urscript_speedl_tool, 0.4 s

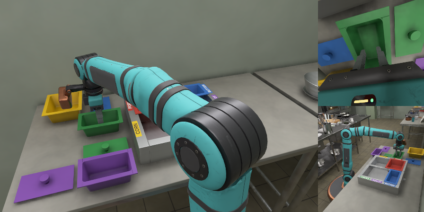R -247 519 673, 0 100 0, 26 0 -96, 32. Camera 585, -1 57 82, 100 1 0

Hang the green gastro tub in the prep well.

speedl(in_tool([-0.002, 0.000, 0.037, 0.00, 0.00, 0.00]), a=5)
rq_move(182)
